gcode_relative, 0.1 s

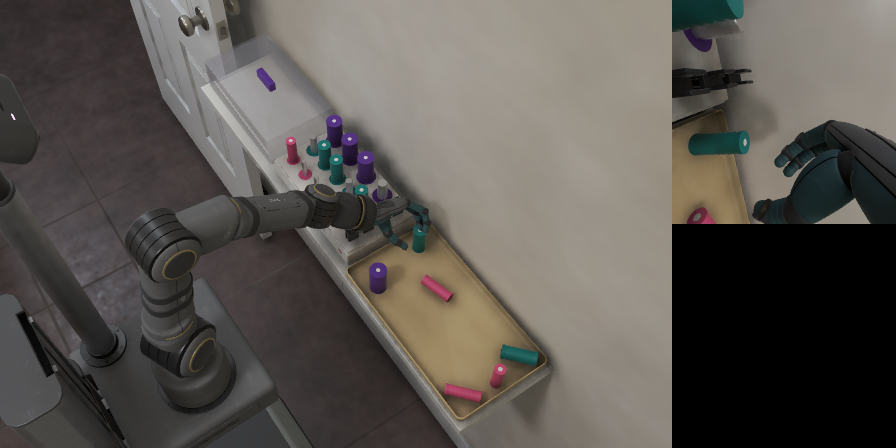R 523 -47 112, 26 -55 -79, 96 16 21, 36, tips 13 15 105, 18 63 105, 3 63 105. Base. Camera 12 -651 1347, 28 48 -83, 83 -56 -4

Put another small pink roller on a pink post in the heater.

G91 G1 X1.1 Y-14.7 Z-13.2 A0.0 B2.1 C0.4 S36.2
